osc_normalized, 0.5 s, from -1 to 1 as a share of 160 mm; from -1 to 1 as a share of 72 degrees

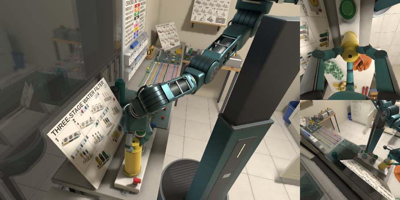R -134 541 196, 0 0 -100, -90 -44 0, 42, tips 0 -29 152, 25 15 152, -25 15 152. Base. Camera -564 664 697, 77 -30 -56, -31 -95 9

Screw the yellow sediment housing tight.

[0.000, 0.000, 0.000, 0.000, 0.000, 0.020, 0.33, 0.000, 0.000, 0.000, 0.003, 0.005, 0.000, 0.000, 0.000, 0.000, 0.000, 0.000, 0.000]
